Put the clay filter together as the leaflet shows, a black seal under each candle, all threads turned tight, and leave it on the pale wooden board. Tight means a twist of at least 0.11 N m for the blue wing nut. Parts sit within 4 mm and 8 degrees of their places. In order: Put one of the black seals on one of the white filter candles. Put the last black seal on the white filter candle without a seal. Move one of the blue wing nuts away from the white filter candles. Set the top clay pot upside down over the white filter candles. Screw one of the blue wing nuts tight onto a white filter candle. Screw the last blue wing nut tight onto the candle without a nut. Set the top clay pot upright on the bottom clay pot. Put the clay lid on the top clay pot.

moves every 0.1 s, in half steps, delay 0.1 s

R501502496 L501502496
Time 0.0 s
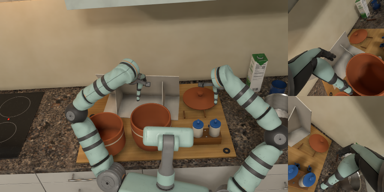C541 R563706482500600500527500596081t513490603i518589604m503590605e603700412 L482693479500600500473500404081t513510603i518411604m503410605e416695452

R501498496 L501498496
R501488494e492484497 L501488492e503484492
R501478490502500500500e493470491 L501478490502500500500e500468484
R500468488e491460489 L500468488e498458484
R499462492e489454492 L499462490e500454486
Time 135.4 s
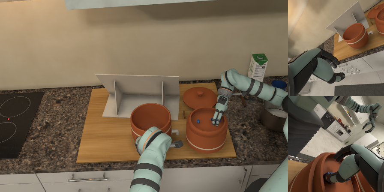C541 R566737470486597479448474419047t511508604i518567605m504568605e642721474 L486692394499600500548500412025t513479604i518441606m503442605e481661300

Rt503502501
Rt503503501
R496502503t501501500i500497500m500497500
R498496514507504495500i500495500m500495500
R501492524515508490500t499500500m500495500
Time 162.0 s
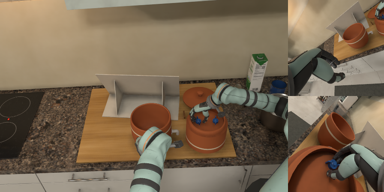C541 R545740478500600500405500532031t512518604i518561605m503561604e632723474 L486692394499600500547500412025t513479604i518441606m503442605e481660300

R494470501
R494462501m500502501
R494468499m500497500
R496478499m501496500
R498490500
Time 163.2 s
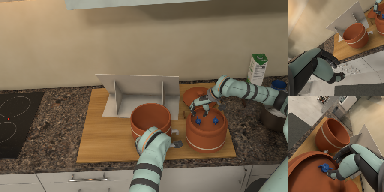C541 R546730478500600500405500532031t512518604i518561605m504561605e631715477 L486692394499600500548500412025t513479604i518441606m503442605e481660300

R525458495500508500500t501501500i500499500
R537438493500512500500t501504500i500498500
R543428492498514500500t501511498i500492499m500495499e557440514
R546422490498514500500t500502500i500499500m500499500e559434510
R546420490500516498500t500508498i500495499m500496499e564424507
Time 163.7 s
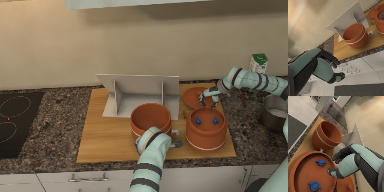C541 R558710475499600500410499544018t513526603i518556605m504557605e639702481 L486692394499600500547500412025t513479604i518441606m503442605e481661300

R546420490500516498500t499494501i500503500m500501500e564422501
R543426492498516500500
R537436493498514500500i500503501m500502501
R523456495498508498500
R508478499500504498500
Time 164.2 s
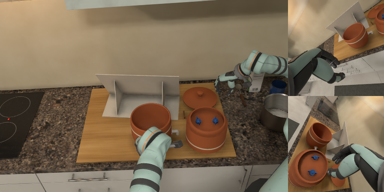C541 R569693473500600500416500554025t512521604i518558605m504558605e648683481 L486692394499600500548500412025t513479604i518441606m503442605e481660300

R498494500
hold
R494502501
hold
B499500499
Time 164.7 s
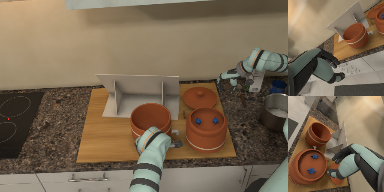C541 R569693473500600500416500555025t512521604i518558605m504558605e648682481 L486692394499600500548500412025t513479604i518441606m503442605e481660300

B494500489
B485501472
B476501456
B471501446
B470501443
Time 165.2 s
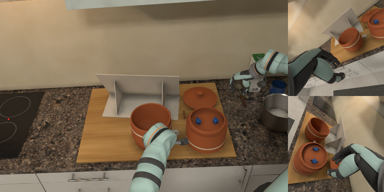C541 R590693468500600500424500565025t512521604i518558605m504558605e669682465 L497692400500600500536500407025t513479604i518441606m503442605e481660307

B474501449
B480500461
B490500479
hold
hold
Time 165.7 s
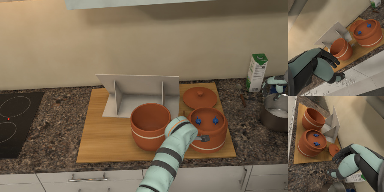C541 R610693462500600500432500573025t512521604i518558605m504558605e686683449 L510692406499600500525500403025t513479604i518441606m503442605e481661315

hold
hold
hold
hold
hold
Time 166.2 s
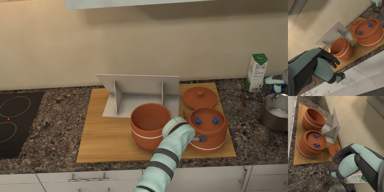C541 R609693461500600501432499573025t512521604i518558605m504558605e686682449 L509692404499600500525501403025t513479604i518441606m503442605e481660314

hold
hold
R490502501 L492504499500500500500
R485506504500504500500
R476512513500510500500
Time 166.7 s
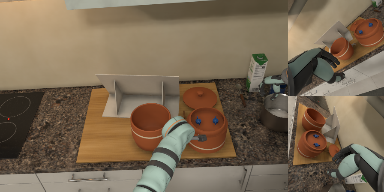C541 R607693462500600501433500574025t512521604i518558605m504558605e685682450 L508692405499600500525501403025t513479604i518441606m503442605e481660314

R458524529498518498500
R440534542498526498500
R427540547500530500500
R423544548500532500500e452524514
R425548550500534500500
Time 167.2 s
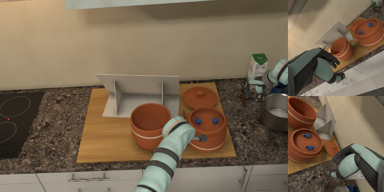C541 R592702472502600499452502588025t512521604i518558605m504558605e668685456 L508692405499600500525500403025t513479604i518441606m503442605e481661314

R427550551500534500500
R427550549500534500500
R427550549498534500500
R427552549500532502500
R429556547500532502500
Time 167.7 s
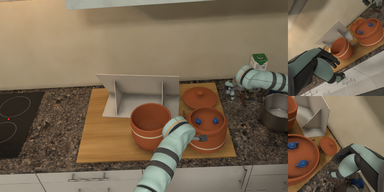C541 R573715486502600497483504598025t512521604i518558605m504558605e644689456 L508692405499600500525501403025t513479604i518441606m503442605e481661314

R431558547500532500500
R433558547500532500500
R442550541500526502500
R455540532502520502500
R471528522502514500500
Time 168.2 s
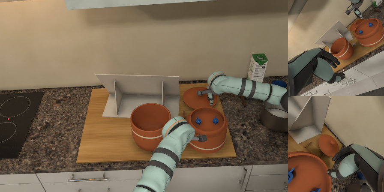C541 R558729496502600495509505599025t512521604i518558605m504558605e622693449 L508692405499600500525500403025t513479604i518441606m503442605e481660314

R480516513
R487510508500502502500
hold
hold
hold
hold
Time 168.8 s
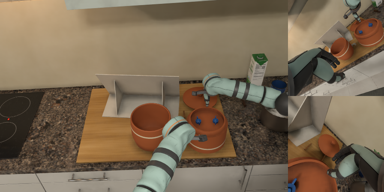C541 R556730497501600495512505599025t512521604i518558605m504558605e618693448 L508692405499600500525501403025t513479604i518441606m503442605e481660314

hold
R491504505
hold
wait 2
Re525516511
Re518538504
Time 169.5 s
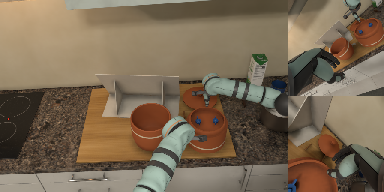C541 R556731497501600495512505599025t512521604i518558605m504558605e618694447 L508692405499600500525501403025t513479604i518441606m503442605e481660314

Re512550498
R491504505e505552493
Re501552490
Re500552484
Re496548481
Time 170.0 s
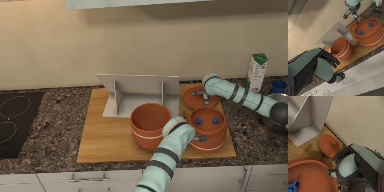C541 R556730498500600494512506599025t512521604i518558605m504558605e613705442 L508692405499600500525500403025t513479604i518441606m503442605e481661314

R496504503e493542479
Re491540477
Re494532483
hold
hold
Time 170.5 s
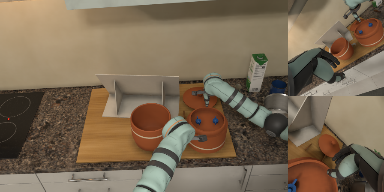C541 R556731497500600494512506599025t512521604i518558605m504558605e608710436 L508692405499600500525500403025t513479604i518441606m503442605e481661314

hold
hold
hold
Le495504524
Le488520527
Le487530537
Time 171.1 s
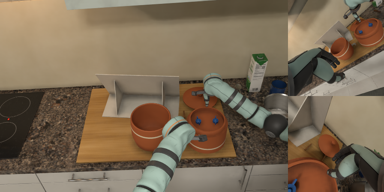C541 R556730498501600495512505599025t512521604i518558605m504558605e608710436 L509692405499600500525501403025t513479604i518441606m503442605e480663315

Le487534539
Le486540543
R494504503 Le486548546
Le489548551
Le490552557
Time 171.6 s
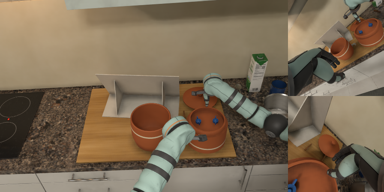C541 R556731497501600495512505599025t512521604i518558605m504558605e608710436 L508692405499600500525500403025t513479604i518441606m503442605e476677321

Le496536548
hold
hold
hold
hold
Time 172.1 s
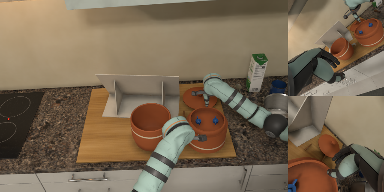C541 R556730497501600495512505599025t512521604i518558605m504558605e608710436 L509692405499600500525501403025t513479604i518441606m503442605e475683325

Re503520494
Re494524485
Re492524483
hold
hold
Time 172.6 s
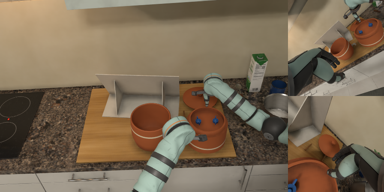C541 R556731498500600494512505599025t512521604i518558605m504558605e604712433 L508692405499600500525500403025t513479604i518441606m503442605e475683325

Re506516497
hold
hold
hold
R489508505500494502500
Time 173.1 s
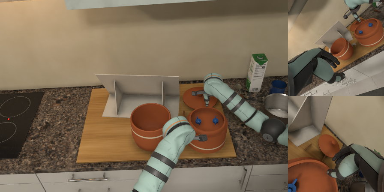C541 R556731497501600495512505599025t512521604i518558605m504558605e604712432 L509692405499600500525500403025t513479604i518441606m503442605e475683325

R485512504501486506500
R483518504501478510500e538538515
R481524504501474510500
R485534504499482506500
R492540503
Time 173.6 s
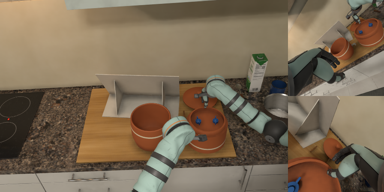C541 R554736498495600495495505600025t512521604i518558605m504558605e609717434 L509692405499600500525500403025t513479604i518441606m503442605e475683325

R494534503
R494526503
R494514503500500502500
hold
hold
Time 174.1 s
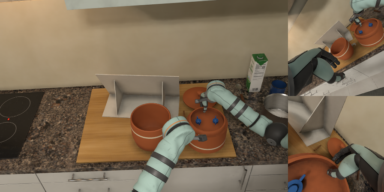C541 R553741498494600495494505600025t512521604i518558605m504558605e610720433 L508692405499600500525500403025t513479604i518441606m503442605e475683325

Rt501505500i500495500m500494500
hold
Ri500495500m500494500
Rt500504500i500495500m500499499
Rt500503500i500495500
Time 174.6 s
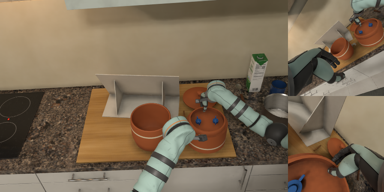C541 R553741498494600495494505600015t513526604i518552605m504555606e610720433 L509692405499600500525500403025t513479604i518441606m503442605e475683325

Rt500503500i500494500
R494504501t500504501i500494500
Rt500504500i500494500
Rt500505500i500499499
Rt500507497i499493497m500497499
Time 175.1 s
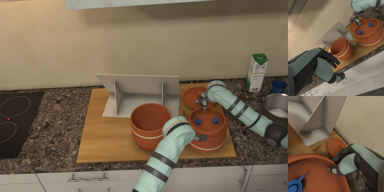C541 R553741498493600495494505600010t513529605i518548607m504556605e610720433 L509692405499600500525500403025t513479604i518441606m503442605e475683325

Rt502522491i499483492m500492497
Rt504533481i498475487m500487495
Rt505536479i499473485m501485494
Rt506535478
L494504501
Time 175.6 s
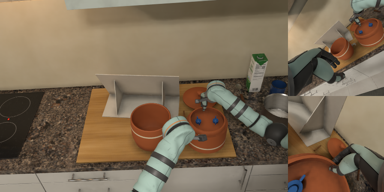C541 R554741498494600495494505600007t513531604i518546605m504555605e610720433 L509692405499600500525500403025t513479604i518441606m503442605e475683325

R494502499502500500500 L491502505502500498500
R493498495504500501500m499485493 L488498513504502497500
R493494491506500499500 L485496522504504497500
R493490489510500499500 L484492528506504497500
R496486487512500502500i497472484m500495498e524530499 L484488530508504497500e502504545
